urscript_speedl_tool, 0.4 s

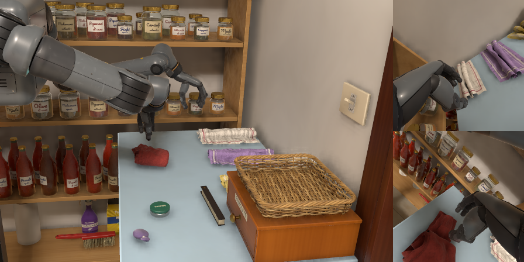R -158 548 1386, 1 100 3, -35 -2 94, 49, tips 17 14 124, 26 79 125, 6 80 125, -16 80 121. L 6 479 1520, 8 100 1, -95 8 -29, 42, tips 16 -17 123, 26 -75 125, 6 -76 125, -15 -76 121. Base. Camera 630, 1 36 93, 100 -4 0

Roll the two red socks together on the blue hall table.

speedl(in_tool([0.001, -0.028, -0.042, -0.10, 0.00, 0.07]), a=5) # right
rq_move(117) # right
set_thumb([0.000, -0.003, 0.000]) # right
set_index([0.000, 0.003, 0.000]) # right
set_middle([0.000, 0.002, 0.000]) # right
set_ring([0.001, 0.006, 0.000]) # right
speedl(in_tool([0.000, 0.000, 0.000, 0.00, 0.00, 0.00]), a=5) # left
rq_move(144) # left
set_thumb([0.000, 0.000, 0.000]) # left
set_index([0.000, 0.000, 0.000]) # left
set_middle([0.000, 0.000, 0.000]) # left
set_ring([0.000, 0.000, 0.000]) # left
set_base([0.000, 0.000, 0.000])
